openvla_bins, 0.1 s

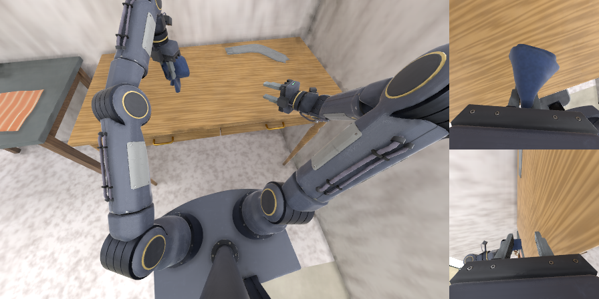R 172 -240 619, -68 -48 55, 18 62 76, 45. L -215 -298 603, 0 48 88, 95 29 -15, 13. Base. Camera 1344, 0 -48 -88

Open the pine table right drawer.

128 128 128 128 128 128 103 128 128 128 128 128 128 17 113 114 126
